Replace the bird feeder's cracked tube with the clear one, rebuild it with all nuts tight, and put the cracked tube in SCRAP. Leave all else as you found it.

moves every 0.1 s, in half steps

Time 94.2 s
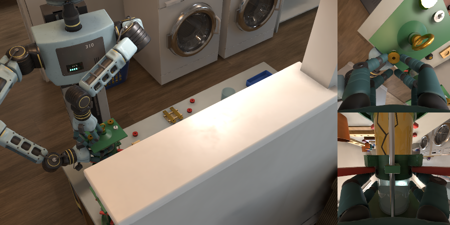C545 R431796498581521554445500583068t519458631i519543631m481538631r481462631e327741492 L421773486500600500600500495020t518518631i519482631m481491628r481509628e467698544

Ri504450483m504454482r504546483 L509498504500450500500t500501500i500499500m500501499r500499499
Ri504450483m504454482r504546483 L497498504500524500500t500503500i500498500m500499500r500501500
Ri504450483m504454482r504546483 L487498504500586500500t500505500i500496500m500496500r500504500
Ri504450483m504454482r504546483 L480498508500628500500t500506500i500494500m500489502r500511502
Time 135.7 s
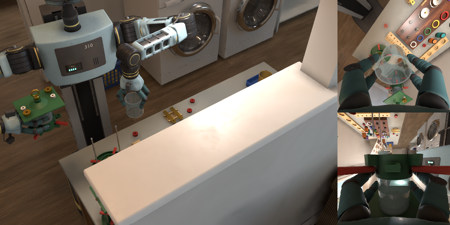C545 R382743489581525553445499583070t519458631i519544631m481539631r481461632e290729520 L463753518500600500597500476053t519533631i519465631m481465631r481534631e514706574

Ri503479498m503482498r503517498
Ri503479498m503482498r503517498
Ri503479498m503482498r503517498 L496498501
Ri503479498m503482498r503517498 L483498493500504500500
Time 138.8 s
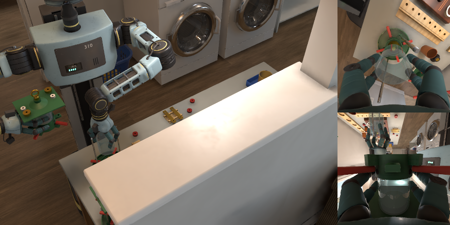C545 R382743489581525553445499583070t519458631i519544631m481539631r481461632e290729520 L432789498500600500589500454053t519533631i519465631m481465631r481534631e491720546

Ri503479498m503482498r503517498 L501594504e490536490
Ri503479498m503482498r503517498 L501574504e491530492
Ri503479498m503482498r503517498 L501548504
Ri503479498m503482498r503517498 L502528502
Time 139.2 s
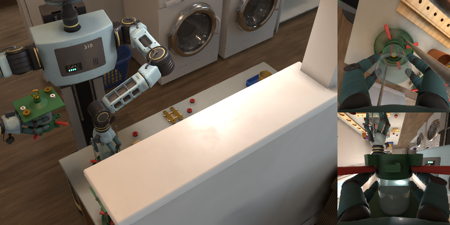C545 R382743489581525553445500583070t519458631i519544631m481539631r481461632e290729520 L432804499500600500589500454053t519533631i519465631m481465631r481534631e490726544

Ri503479498m503482498r503517498 L502512502
Ri503479498m503482498r503517498 L502504502
Ri503479498m503482498r503517498
Ri503479498m503482498r503517498
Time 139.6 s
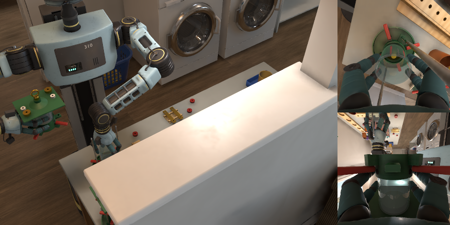C545 R382743489581525553445499583070t519458631i519544631m481539631r481461632e290729520 L432805499500600500589500454053t519533631i519465631m481465631r481534631e490726544

Ri503479498m503482498r503517498
Ri503479498m503482498r503517498
Ri503479498m503482498r503517498
Ri503479498m503482498r503517498
Ri503479498m503482498r503517498 L501500504
Ri503479498m503482498r503517498 L503504505
Ri503479498m503482498r503517498 L503508505
Ri503479498m503482498r503517498 L503512505
Ri503479498m503482498r503517498 L501514504
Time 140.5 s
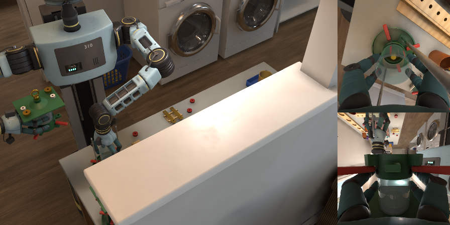C545 R382743489581525553445499583070t519458631i519544631m481539631r481461632e290729520 L433807499500600500589500454053t519533631i519465631m481465631r481534631e490727544

Ri503479498m503482498r503517498 L501516504
Ri503479498m503482498r503517498 L500514502
Ri503479498m503482498r503517498
Ri503479498m503482498r503517498
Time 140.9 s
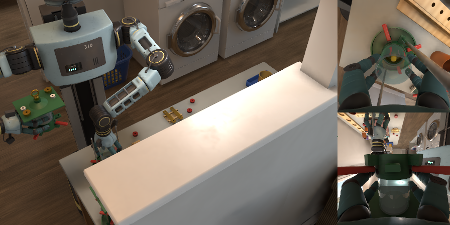C545 R382743489581525553445499583070t519458631i519544631m481539631r481461632e290729520 L432809499500600500589500454053t519533631i519465631m481465631r481534631e489728544

Ri503479498m503482498r503517498
Ri503479498m503482498r503517498
Ri503479498m503482498r503517498 L501498504
Ri503479498m503482498r503517498 Lt500485497i499523495m499523495r499480496
Ri503479498m503482498r503517498 Lt500493499i499510499m499510499r499491499
Ri503479498m503482498r503517498 Lt500501500i500499500m500499500r500501500
Ri503479498m503482498r503517498 Lt500503500i500497500m500497500r500503500
Ri503479498m503482498r503517498 Lt500504500i500496500m500496500r500504500
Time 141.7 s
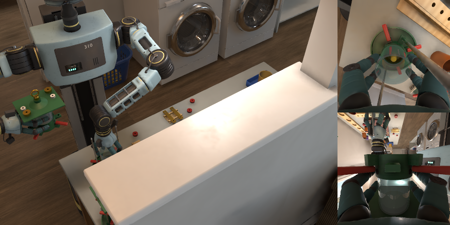C545 R382743489581525553445499583070t519458631i519544631m481539631r481461632e290729520 L432809499500600500589500454057t519535631i519463631m481462631r481536631e489728544

Ri503479498m503482498r503517498 Lt500513500i500488500m500488500r500513500
Ri503479498m503482498r503517498 Lt499514500i500487500m500487500r500513500
Ri503479498m503482498r503517498 L502486502t499510500i500491500m500491500r500510500
Ri503479498m503482498r503517498 L502468502i500497500m500497500
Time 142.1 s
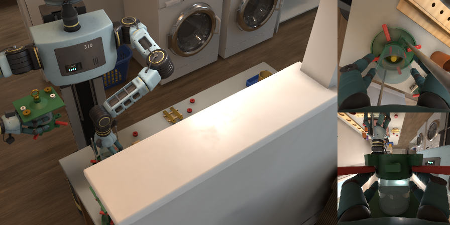C545 R382743489581525553445499583070t519458631i519544631m481539631r481461632e290729520 L432809499500600500589500454081t518549631i519451631m481451631r481548632e489728544

Ri503479498m503482498r503517498 L502434502
Ri503479498m503482498r503517498 L501400504
Ri503479498m503482498r503517498 L499372504
Ri503479498m503482498r503517498 L499358504
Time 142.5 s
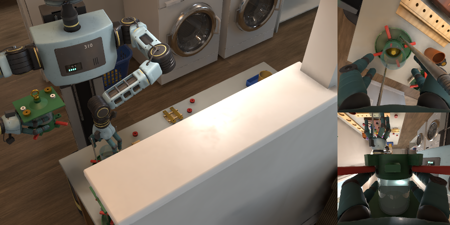C545 R382743489581525554445499583070t519458631i519544631m481539631r481461632e290729520 L433795499500600500589500454082t518549631i519451631m481451631r481549632e491721546

R513502507i503479498m503482498r503517498 L499354504
R529508510i503479498m503482498r503517498 L502354502t500503500i500497500m500497500r500503500
R556518515i503479498m503482498r503517498 L514370503500508500500t500511500i500489500m500489500r500511500
R580526517i503479498m503482498r503517498 L533392500498520502500
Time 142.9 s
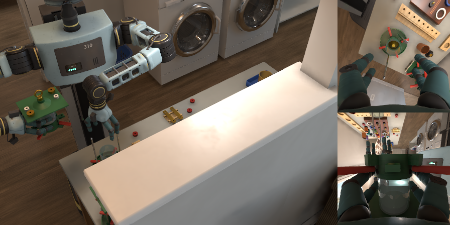C545 R386744490581525554445499583070t519458631i519544631m481539631r481461632e291728518 L433770499500600499588500453089t518553631i519448632m481448632r481552632e492711548

R598532521i503479498m503482498r503517498 L563428500493544505500
R606534522i503479498m503482498r503517498 L596458498488566510500
R608536523500500498500i503479498m503482498r503517498 L619478496487582514500
R605536524i503479498m503482498r503517498 L629488494487590516500
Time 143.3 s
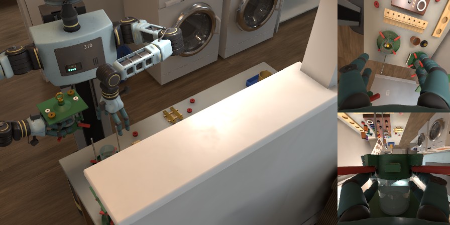C545 R403750493580525554444499583070t519458631i519544631m481539631r481461632e298726508 L446761498493600495568501427104t518560631i519440631m481440631r481560631e502711557

R603536524i503479498m503482498r503517498e569490440 L630492492489592516500
R601536524i503479498m503482498r503517498 L630492492491592517500
R590536519i503479498m503482498r503517498 L624492493493588517500
R574534516i503479498m503482498r503517498 L613492493495582517500
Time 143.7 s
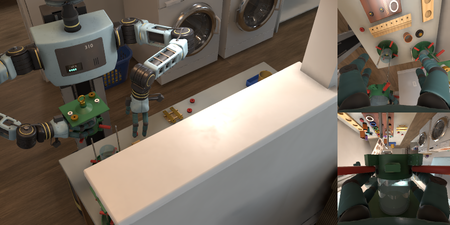C545 R421757496580524555444499583070t519458631i519544631m481539631r481461632e309725499 L468759496480598497521501402104t518560631i519440631m481440631r481560631e512718566

R549534511i503479498m503482498r503517498 L584494496498564512500
R523534506i503479498m503482498r503517498 L551496500499540506500
R506528503i503479498m503482498r503517498 L522496502500520502500
R497518504i503479498m503482498r503517498
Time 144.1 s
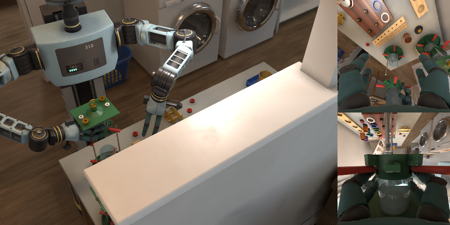C545 R427763497580524554444499583070t519458631i519544631m481539631r481461632e315727495 L480759495474596503492500400104t518560631i519440631m481440631r481560631e513720567

R497508504i503479498m503482498r503517498 L500498502
Ri503479498m503482498r503517498
Ri503479498m503481498r503517498
Ri503479498m503481498r503517498
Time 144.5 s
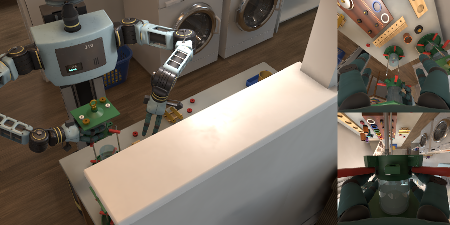C545 R427764497581524554444500583070t519458631i519544631m481539631r481461632e315727495 L480759495474597503491500400104t518560631i519440631m481440631r481560631e513720567

Ri503479498m503481498r503517498
Ri503479498m503481498r503517498
Ri503479498m503481498r503517498
Ri503479498m503481498r503517498
Ri503479498m503481498r503517498
Ri503479498m503481497r503517497
Ri503479498m503481497r503517497 L498498502
Ri503479498m503481497r503517497 L496498501
Ri503479498m503482498r503517498
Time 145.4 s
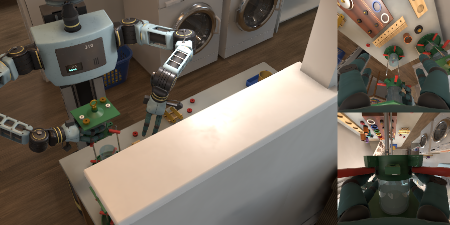C545 R427764497581525554444500583070t519458631i519543631m481539632r481461631e315727495 L480758495474597503491500400104t518560631i519440631m481440631r481560631e513720566

Ri503479498m503482498r503517498 L498498502
Ri503479498m503482498r503517498
Ri503479498m503481498r503517498
Ri503479498m503481497r503517498
R498498502i503479498m503481497r503517498
R498494502i503479498m503481497r503517498
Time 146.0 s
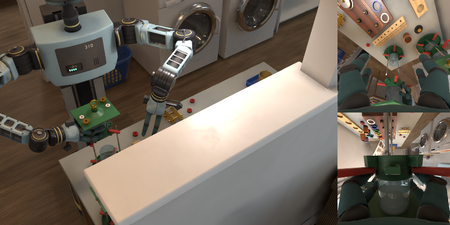C545 R427764497581525554444500583070t519457631i519543631m481539632r481461631e315727495 L480758495474597503491500400104t518560631i519440631m481440631r481560631e513720566

R500488502i503479498m503482498r503517498
R504484503i503479498m503482498r503517498
R507484503503500496500i503479498m503482498r503517498
R515488505i503479498m503482498r503517498
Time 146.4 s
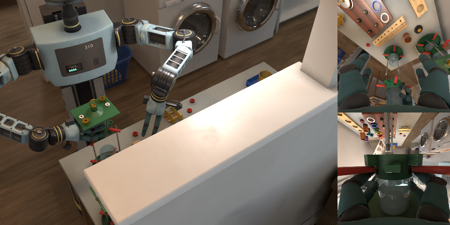C545 R428762497581524554444499583070t519457631i519543631m481539632r481461631e315727495 L479758495474597503491500400104t518560631i519440631m481440631r481560631e513720566

R521494506503500494500i503479498m503482498r503517498
R521502506503500496500i503479498m503482498r503517498
R515508505503500496500i503479498m503482498r503517498
R507512503i503479498m503482498r503517498
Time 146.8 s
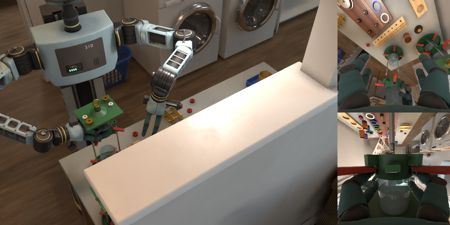C545 R431763498581521555444499583070t519457631i519543631m481539632r481461631e317728493 L480758495474597503491500400104t518560631i519440631m481440631r481560631e513720566

R503512505i503479498m503482498r503517498
Ri503479498m503482498r503517498
Ri503479498m503482498r503517498
Ri503479498m503482498r503517498
Ri503479498m503482498r503517498
Ri503479498m503482498r503517498
R498498502i503479498m503482498r503517498
Ri503479498m503482498r503517498
Ri503479498m503482498r503517498
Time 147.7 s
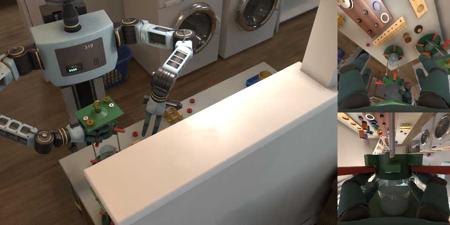C545 R431765498581521555444499583070t519457631i519543631m481539632r481461631e318729493 L479758495474597503491500400104t518560631i519440631m481440631r481560631e513720566

Ri503479498m503482498r503517498
Ri503479498m503482498r503517498
R500500502500498502500i503479498m503482498r503517498
R500502502498498502500i503479498m503482498r503517498
R500504502497498504500i503479498m503482498r503517498
R499506504495500503500i503479498m503482498r503517498
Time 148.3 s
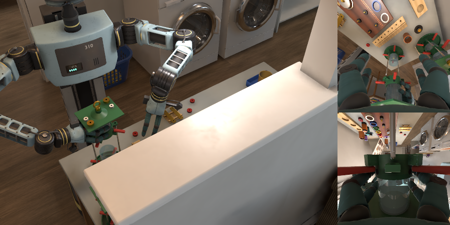C545 R431765498580522555443499583070t519457631i519543631m481539632r481461631e319729493 L480758495474597503491500400104t518560631i519440631m481440631r481560631e513720566

R499504504497500504500i503479498m503482498r503517498
Ri503479498m503482498r503517498
Ri503479498m503482498r503517498
R498498502i503479498m503482497r503517498
Ri503479498m503482497r503517498
Ri503479498m503482498r503517498
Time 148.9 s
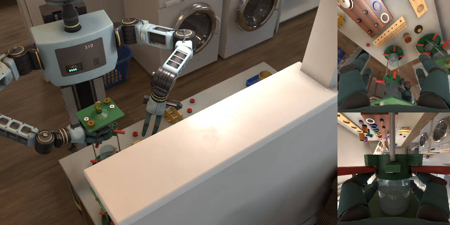C545 R431766498580524555443499583070t519457631i519543631m481539631r481461631e319729493 L480758495474597503491500400104t518560631i519440631m481440631r481560631e513720566

Ri503479498m503482498r503517498
Ri503479498m503482498r503517498
Ri503479498m503482498r503517498
Ri503479498m503482498r503517498
Ri503479498m503482498r503517498
R499502504i503479498m503482498r503517498
R499504504498500502500i503479498m503482498r503517498
R499508504i503479498m503482498r503517498
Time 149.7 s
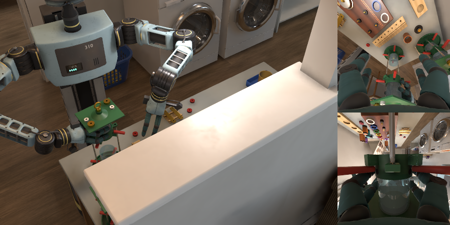C545 R431767498580524555444499583070t519457631i519543631m481539631r481461631e319729493 L479758495474597503491500400104t518560631i519440631m481440631r481560631e513720566

R500506502i503479498m503482498r503517498
R500506502i503479498m503482498r503517498
Ri503479498m503482498r503517498
Ri503479498m503482498r503517498
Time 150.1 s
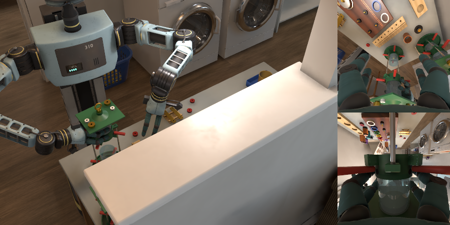C545 R431768498580525555444499583070t519457631i519543631m481539631r481461631e319729493 L480758495474597503491500400104t518560631i519440631m481440631r481560631e513720566

Ri503479498m503482498r503517498
Ri503479498m503482498r503517498
Ri503479498m503482498r503517498
Ri503479498m503482498r503517498
Ri503479498m503482498r503517498
Ri503479498m503482498r503517498
Ri503479498m503482498r503517498
Ri503479498m503482498r503517498
Ri503479498m503482498r503517498
R497498504500498500500i503479498m503482498r503517498
Ri503479498m503482498r503517498
R498500502i503479498m503482498r503517498
R500502502i503479498m503482498r503517498
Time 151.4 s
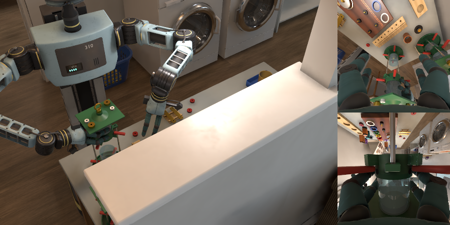C545 R431769498579525555443499582070t519457631i519543631m481539631r481461631e319729493 L480758495474597503491500400104t518560631i519440631m481440631r481560631e513720566

Ri503479498m503482498r503517498
R497502504i503479498m503482498r503517498
R497502504i503479498m503482498r503517498e505498497
Ri503479498m503482498r503517498e505496497
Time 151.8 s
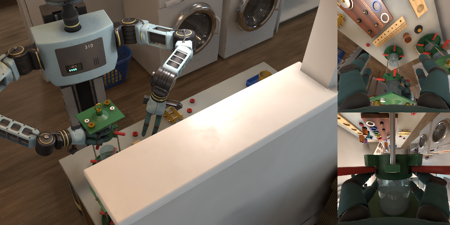C545 R431769498579525555443500582070t519457631i519543631m481539631r481461631e319729493 L480758495474597503491500400104t518560631i519440631m481440631r481560631e513720566

Ri503479498m503482498r503517498
Ri503479498m503482498r503517498
Ri503479498m503482498r503517498
Ri503479498m503482498r503517498
Ri503479498m503482498r503517498
Ri503479498m503482498r503517498
Ri503479498m503482498r503517498
Ri503479498m503482498r503517498
Ri503479498m503482498r503517498
R500498502i503479498m503482498r503517498
R500496502i503479498m503482498r503517498
R498492502i503479498m503482498r503517498
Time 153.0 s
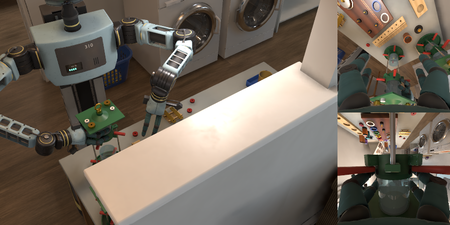C545 R431769498579525555443499582070t519457631i519543631m481539631r481461631e320729492 L480758495474597503491500400104t518560631i519440631m481440631r481560631e513719566

R498490502i503479498m503482498r503517498
Ri503479498m503482498r503517498
Ri503479498m503482498r503517498
Ri503479498m503482498r503517498
Ri503479498m503482498r503517498
